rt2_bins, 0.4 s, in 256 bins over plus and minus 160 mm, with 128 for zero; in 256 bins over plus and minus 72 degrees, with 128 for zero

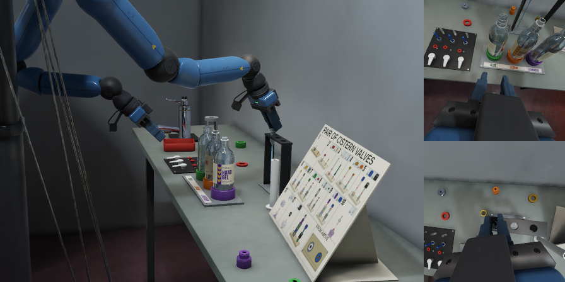R 709 45 1031, 48 13 -87, 26 -97 0, 15. L 355 172 985, 70 -5 -71, -7 -100 0, 32. Base. Camera 49 -1604 1383, 26 94 -23, 97 -26 2

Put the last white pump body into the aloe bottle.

0 128 128 191 128 128 128 229 128 128 128 128 128 128 167 128 128 128
